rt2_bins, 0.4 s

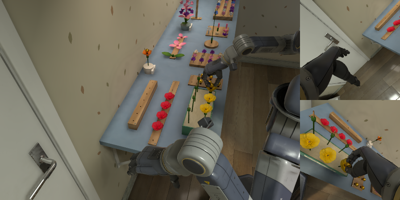R 403 -176 155, -6 -5 -100, 97 25 -7, 14, tips 15 32 124, 24 62 125, 6 61 126, -10 43 56, -22 42 51. L 335 421 303, 0 0 -100, -100 0 0, 96, tips 15 12 123, 21 -106 124, 4 -106 125, -13 -107 122, -28 -104 102. Base. Camera 148 676 872, 43 -59 -69, -84 -54 -6

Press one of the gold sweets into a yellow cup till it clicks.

0 128 128 127 128 128 128 223 128 120 130 129 132 129 128 131 129 128 128 128 128 128 128 128 128 128 128 128 128 0 128 128 128 128 128 128 128 128 128 128 128 128 128 128 128 128 128 128
